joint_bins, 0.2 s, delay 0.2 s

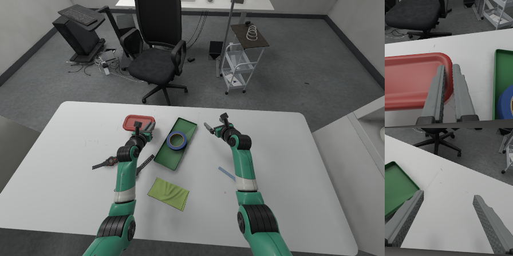R joints -6 39 58 19 -49 156, 621 -76 98, 70 32 -63, 41 -91 -1, 79. L joints 9 23 78 12 -44 166, 587 256 89, 85 -1 -53, -2 -100 0, 11. Torso joints 218. Base. Head 5 62. Camera 264 6 695, 46 4 -89, 9 -100 0

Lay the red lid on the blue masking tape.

128 128 128 128 128 128 253 113 116 145 133 124 124 0 128 128 128 128 128 128
